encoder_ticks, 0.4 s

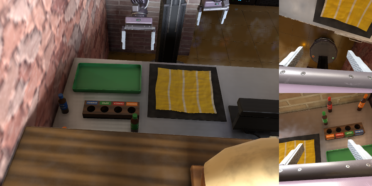R joints 133 53 -131 91 -53 -6 -41, 675 -365 266, 68 -12 -72, -22 -98 -5, 110. L joints 135 3 -123 81 -68 48 165, 512 5 258, 0 0 -100, 0 -100 0, 110. Torso joints 771. Base. Camera 1563 -502 991, -65 11 -75, 14 99 3
3559,2650,557,3085,1449,1975,1584,110,3581,2077,644,2971,1279,2600,3923,110,771,0,0,2048

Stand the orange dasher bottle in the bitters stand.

3573,2643,547,3084,1444,1960,1564,110,3580,2077,644,2971,1279,2599,3923,110,771,0,0,2048
